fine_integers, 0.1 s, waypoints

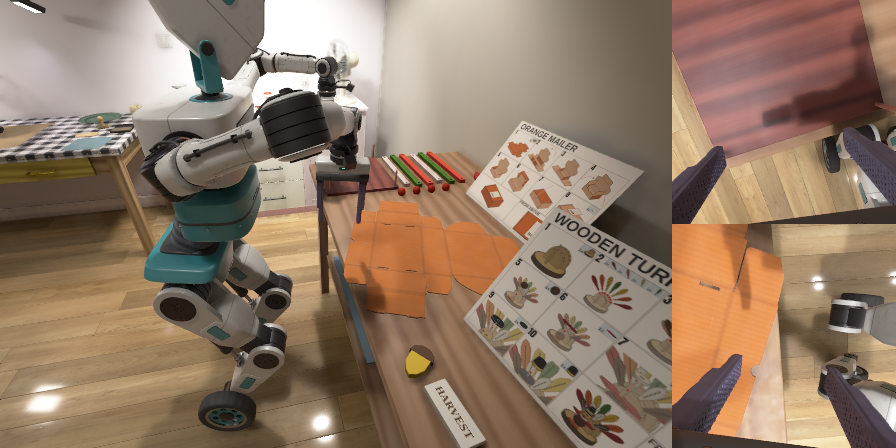R 376 -91 116, -5 0 -100, -100 4 5, 90. L 351 404 157, 0 0 -100, 0 -100 0, 128. Base. Camera 344 -825 585, 2 83 -56, 100 -3 0
37630,-9090,11588,21582,-22401,-556,9000,35123,40361,15744,31415,-2,5,12800,0,0,0

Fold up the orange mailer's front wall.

37040,-9380,11305,20548,-23302,-719,9000,35115,40366,15729,31416,-3,2,12800,0,-1,-3
